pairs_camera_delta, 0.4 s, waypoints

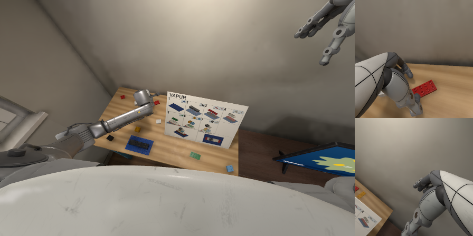R 360 -196 322, 2 48 87, 10 -87 48, 104, tips 9 -10 133, 25 112 135, 7 113 135, -11 113 131. L -185 -128 888, 20 38 90, 42 80 -43, 27, tips 15 -20 122, 16 -81 124, 7 -47 81, -11 -44 71. Base. Head 6 60. Camera 764, 0 -48 -88

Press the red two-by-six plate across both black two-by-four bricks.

R: position x=+0 y=+0 z=+0 | L: position x=+0 y=+14 z=+31 rotation rx=+0.0 ry=+0.0 rz=+0.1 thumb thumb_x=+0 thumb_y=+0 thumb_z=+0 index index_x=-1 index_y=+0 index_z=+0 middle middle_x=+0 middle_y=+0 middle_z=+0 ring ring_x=+0 ring_y=+0 ring_z=-1 | base forward=+0 left=+0 turn_left=+0.0
